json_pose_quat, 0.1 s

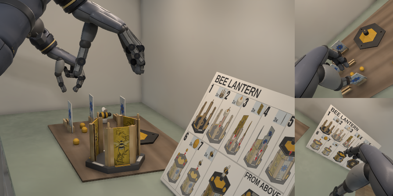R 554 -279 314, 0 0 -100, 100 0 0, 96, tips 15 -12 123, 21 106 124, 4 106 125, -13 107 122, -28 104 102. L 539 334 157, 0 -1 -100, -100 -1 0, 20, tips 14 -29 125, 24 -64 125, 6 -64 125, -10 -40 66, -21 -39 60. Camera 386 -1223 470, 25 94 -22, 97 -26 -1
{"right": {"position": [0.554, -0.279, 0.314], "rotation": [0.000, -0.707, -0.707, 0.000], "gripper": 0.096, "thumb": [0.015, -0.012, 0.123], "index": [0.021, 0.106, 0.124], "middle": [0.004, 0.106, 0.125], "ring": [-0.013, 0.107, 0.122], "little": [-0.028, 0.104, 0.102]}, "left": {"position": [0.539, 0.334, 0.157], "rotation": [0.002, 0.712, -0.703, 0.005], "gripper": 0.020, "thumb": [0.014, -0.029, 0.125], "index": [0.024, -0.064, 0.125], "middle": [0.006, -0.064, 0.125], "ring": [-0.010, -0.040, 0.066], "little": [-0.021, -0.039, 0.060]}}

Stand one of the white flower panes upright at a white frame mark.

{"left": {"position": [0.537, 0.348, 0.143], "rotation": [-0.001, 0.739, -0.674, 0.001], "thumb": [0.015, -0.029, 0.125]}}
